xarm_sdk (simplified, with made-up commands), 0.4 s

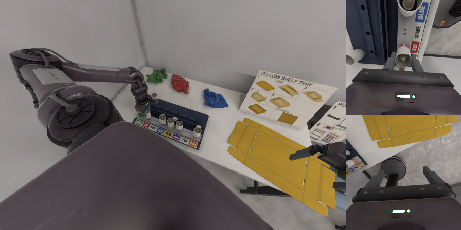R 452 -238 1140, 0 0 -100, 0 -100 0, 110. L 294 472 909, 0 0 -100, -93 -36 0, 41. Base. Head 44 57. Camera 106 51 1541, 39 38 -84, 69 -72 0
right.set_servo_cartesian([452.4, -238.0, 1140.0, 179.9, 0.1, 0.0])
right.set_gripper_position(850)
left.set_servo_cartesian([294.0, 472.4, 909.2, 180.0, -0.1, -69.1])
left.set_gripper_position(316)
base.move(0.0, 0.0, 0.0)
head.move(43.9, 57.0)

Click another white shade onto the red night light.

right.set_servo_cartesian([452.3, -238.3, 1139.8, 180.0, 0.1, 0.0])
left.set_servo_cartesian([293.6, 472.0, 910.1, 179.9, -0.1, -69.1])
left.set_gripper_position(432)
base.move(-0.1, 0.1, 0.0)
head.move(43.8, 57.0)
